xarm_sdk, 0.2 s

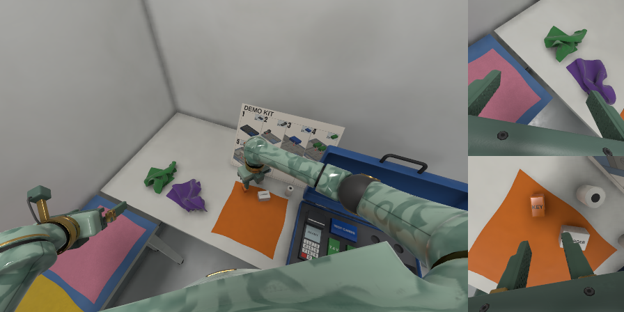R 446 -160 104, 0 -1 -100, 30 -95 0, 40. L 353 298 278, 67 0 -74, -1 -100 -1, 110. Base. Head -12 52. Camera 96 -15 749, 61 -12 -78, -20 -98 0
right.set_servo_cartesian([445.8, -159.7, 103.7, 179.7, 0.1, 17.4])
right.set_gripper_position(306)
left.set_servo_cartesian([353.3, 298.0, 277.7, -179.4, -41.8, -0.7])
left.set_gripper_position(850)
base.move(0.0, 0.0, 0.0)
head.move(-11.5, 51.6)

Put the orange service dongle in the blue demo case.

right.set_servo_cartesian([464.4, -148.3, 94.3, 179.6, -0.3, 11.0])
left.set_servo_cartesian([353.2, 298.1, 277.8, -179.4, -41.9, -0.7])
base.move(-0.1, 0.0, 0.0)
